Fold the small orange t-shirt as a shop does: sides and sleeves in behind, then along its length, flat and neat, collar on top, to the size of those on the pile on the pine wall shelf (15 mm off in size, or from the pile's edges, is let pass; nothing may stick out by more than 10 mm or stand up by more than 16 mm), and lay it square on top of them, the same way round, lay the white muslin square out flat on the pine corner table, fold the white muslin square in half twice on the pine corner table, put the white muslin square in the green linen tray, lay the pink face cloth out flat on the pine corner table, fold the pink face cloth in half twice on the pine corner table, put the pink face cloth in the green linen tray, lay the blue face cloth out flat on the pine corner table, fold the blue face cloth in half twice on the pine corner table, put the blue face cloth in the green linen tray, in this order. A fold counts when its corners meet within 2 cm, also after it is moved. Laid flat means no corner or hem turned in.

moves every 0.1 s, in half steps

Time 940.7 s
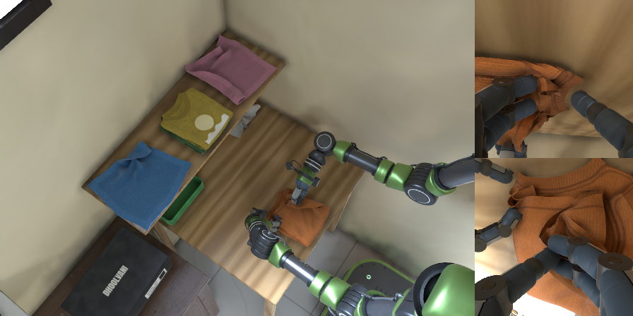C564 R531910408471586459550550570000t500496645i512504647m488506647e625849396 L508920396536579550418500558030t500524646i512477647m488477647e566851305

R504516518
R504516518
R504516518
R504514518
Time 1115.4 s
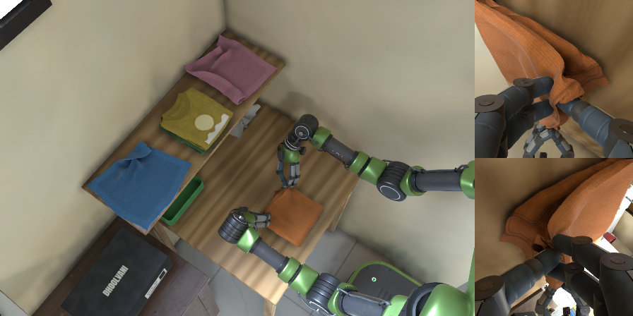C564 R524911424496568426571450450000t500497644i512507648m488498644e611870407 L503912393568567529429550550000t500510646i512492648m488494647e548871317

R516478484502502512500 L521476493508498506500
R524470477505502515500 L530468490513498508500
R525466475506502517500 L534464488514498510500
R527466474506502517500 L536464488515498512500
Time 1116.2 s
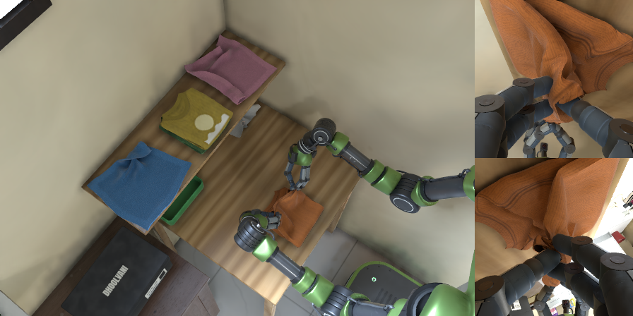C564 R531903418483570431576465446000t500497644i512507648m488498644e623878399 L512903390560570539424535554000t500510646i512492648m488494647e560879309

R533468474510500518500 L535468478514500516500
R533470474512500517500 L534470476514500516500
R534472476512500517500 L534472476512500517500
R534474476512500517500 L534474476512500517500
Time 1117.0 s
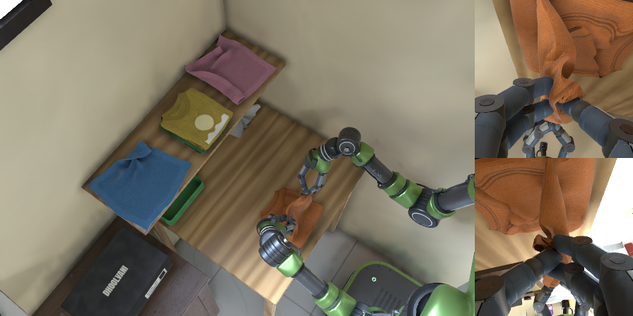C564 R541895410469574440581487443000t500497644i512507648m488498644e638884388 L522895383546574549419513557000t500510646i512492648m488494647e575884298

R535486473510500518500 L536486475511502515500
R527490480 L528490482510502511500
R515494489504500507500
R507496496
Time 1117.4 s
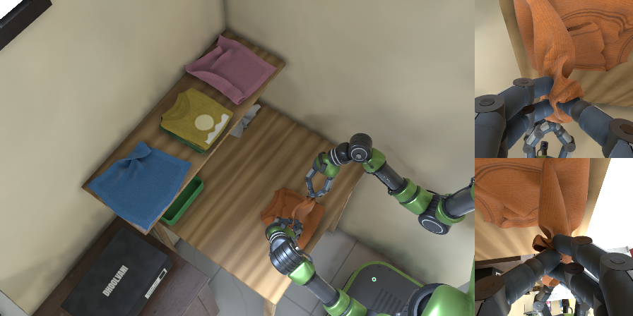C564 R545893407464574444581496442000t500497644i512507648m488498644e645886384 L526893380541574553419504558000t500510646i512492648m488494647e581886294

hold
hold
L501498497
hold
hold
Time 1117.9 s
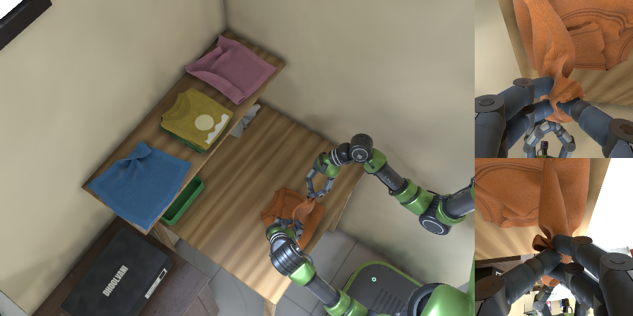C564 R545893407464574444581496442000t500497644i512507648m488498644e645886383 L526893380541574553419503558000t500510646i512492648m488494647e582886293

R491506505498500494500 L491506505496500495500
R483512512494500489500 L483512512490500491500
R476518517491500486500 L475518519487500487500
R472520518490500482500 L471520520487500486500
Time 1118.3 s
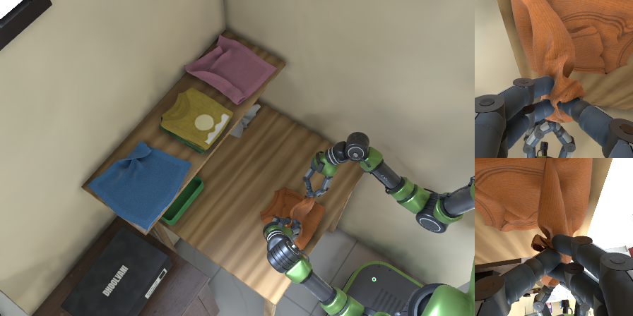C564 R543895409467574442581491442000t500497644i512507648m488498644e642885386 L524895381544574550419509558000t500510646i512492648m488494647e578885296

R472522518490500482500 L471520520486500484500
R472520518490500482500 L473520520486500484500
R474524517490500482500 L473524520486500484500
R474528517490500482500 L473528520487500486500
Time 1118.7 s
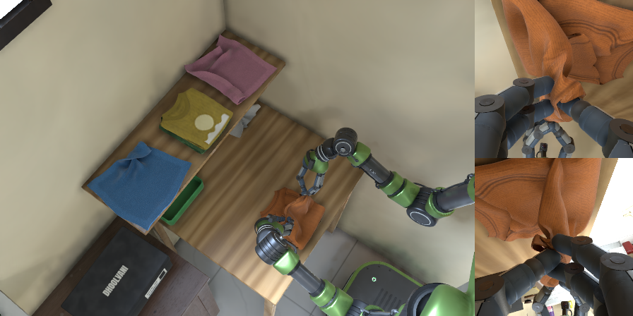C564 R539898411474574438580480443000t500497644i512507648m488498644e635883390 L520898384551574545420520557000t500510646i512492648m488494647e571883301

R473532520490500482500 L473532520487500486500
R473534520488500483500 L473534520489500485500
R473534520488500483500 L474534517488498483500
R476534517488500483500 L476534517489498485500
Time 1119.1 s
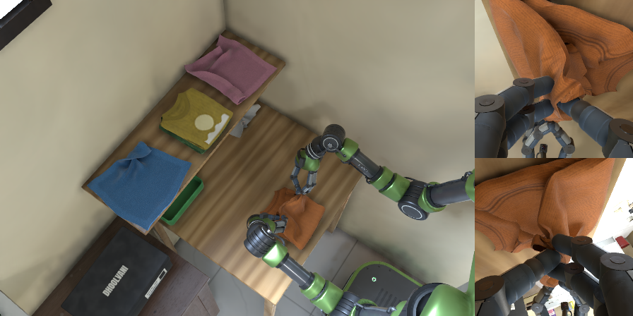C564 R534904414481572433577469445000t500497644i512507648m488498644e628881395 L515904388557572540423531555000t500510646i512492648m488494647e564881306

R478532516490500484500 L478532516489500485500
R481532513491500486500 L479532513489500487500
R483530512492500488500 L483530512492500488500
R487530511494500489500 L484530510492500490500
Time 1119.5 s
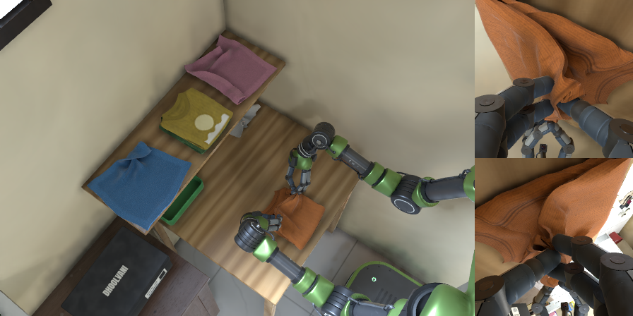C564 R531909417487569429575459447000t500497644i512507648m488498644e622878399 L512909390563569536426540553000t500510646i512492648m488494647e559878310

R487528511495500491500 L488528508493500492500
R490526508495500491500 L488526508493500492500
R490524508495500491500 L490526508493500492500
R491524505496500493500 L492524507
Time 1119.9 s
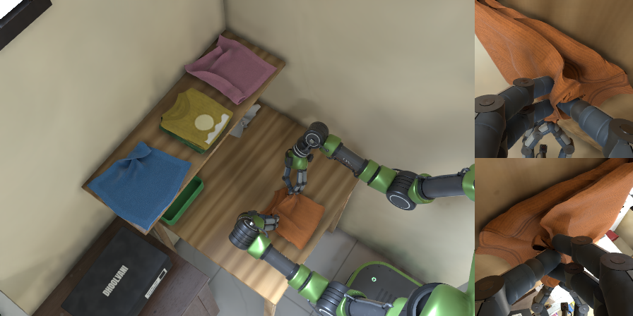C564 R529913418490567427573455449000t500497643i512507648m488498644e618876402 L510913391566567533428545552000t500510646i512492648m488494647e555876313

R493524504496500493500 L493524504496498495500
R493520504 L495520504496498495500
R497514503 L496514501
R498508501499502498500
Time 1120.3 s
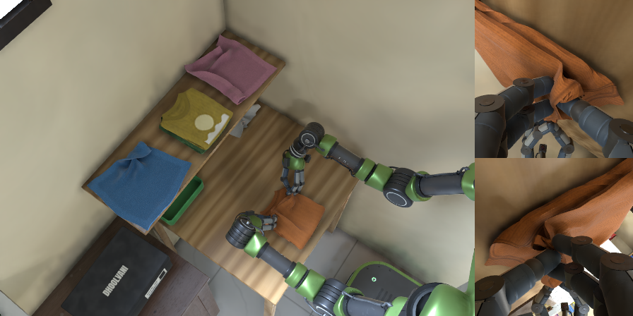C564 R528917419493566425571451450000t500497643i512507648m488498644e616874403 L509917392568566532429549550000t500510646i512492648m488494647e553874314

R500502500
hold
R502498499500500500500
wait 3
R500498500t500527482i500471483m500481489 L500498500t500469480i500528484m500525486
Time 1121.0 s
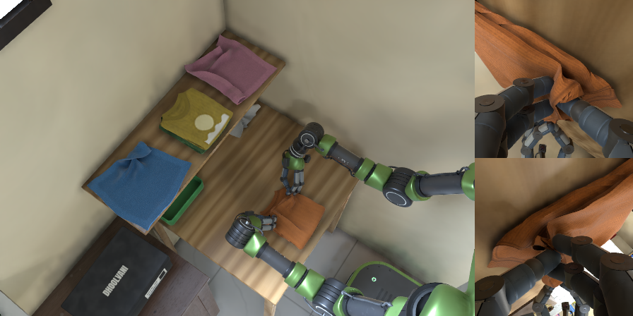C564 R528918419493566425571450450000t500497643i512507648m488498644e616874403 L509918392568566532429550550000t500510646i512492648m488494647e553874314

R498498501t500515490i500482489m500493494 L499498503t500480487i500517490m500514491
R496498501t500491500i500505497m500515501 L497498503t500503497i500495497m500493498
R496498501t500478502i500522499m500531503 L497496503t500520500i500479499m500478500
R497496503t500470503i500525499m500528503 L497496503t500523501i500476499m500475500
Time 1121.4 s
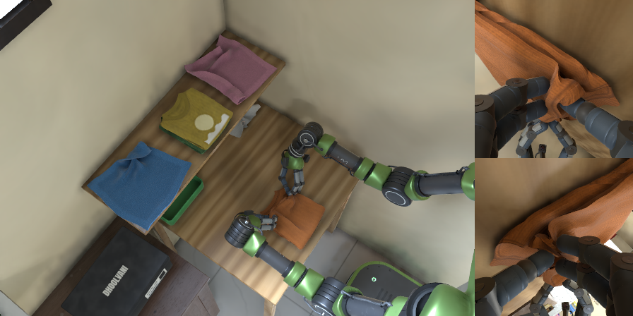C564 R527918420493566425571450450012t500486644i512516647m488514646e615873404 L508917393568566532429550550018t500518644i512483646m488483646e552874315

R497496503t500473502i500523500m500523502 L496496501t500522502i500478501m500478501
R497496503t500487501i500510500 L496496501t500509500i500490500m500490500
Ri500503500 L496496501t500502500i500498500m500498500
R496496501t500501500i500499500 L497496503
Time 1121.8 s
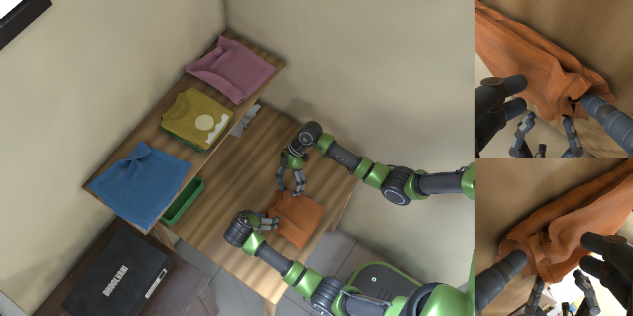C564 R526917420493566425571450450047t500467646i512531647m488530647e614873404 L507917393568566532429550550047t500532645i512469646m488469646e552873315

R496496501 L497498503
R495496504 L495498504
R496496506 L493496504
R494496506 L491496503
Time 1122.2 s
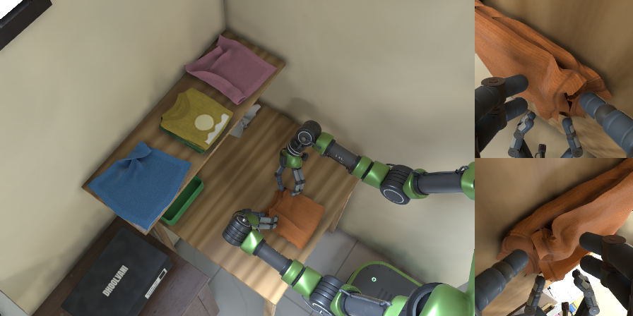C564 R525917421493566425571450450046t500468646i512531647m488531647e614872405 L506917394568566532429550550045t500532645i512469646m488469646e551872316

R492494509 L489494504
R491494510 L487494505
R489494512 L485492505
R492492513501500502500 L484492503501502502500
